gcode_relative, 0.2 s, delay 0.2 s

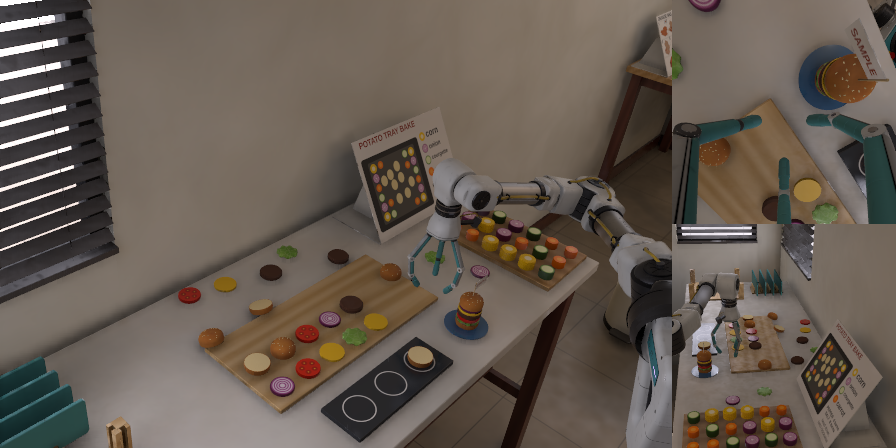R 496 -402 86, 0 1 -100, 0 100 1, 67, tips 0 -40 199, 35 20 199, -35 20 199. Base. Camera 443 1000 1113, 18 -82 -54, -96 -27 9

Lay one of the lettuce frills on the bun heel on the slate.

G91 G1 X2.7 Y-47.1 Z-8.6 A0.0 B0.0 C0.0 S67.6
